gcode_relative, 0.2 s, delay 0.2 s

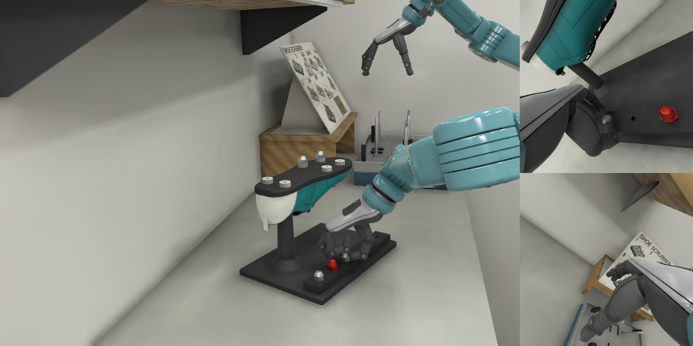R 532 -196 353, 0 0 -100, 100 0 0, 96, tips 15 -12 123, 21 106 124, 4 106 125. L 482 292 26, 0 0 -100, -93 -38 0, 5, tips 18 -32 106, 18 -61 108, 7 -44 65. Base. Camera 197 1125 470, 47 -84 -28, -88 -48 -5

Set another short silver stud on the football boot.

T2 G91 G1 X-2.6 Y-1.5 Z22.8 A0.0 B0.0 C2.8 S0.0
T2 M100 (index) 0.0 1.0 -0.2
T2 M100 (middle) 0.0 -1.0 -0.5
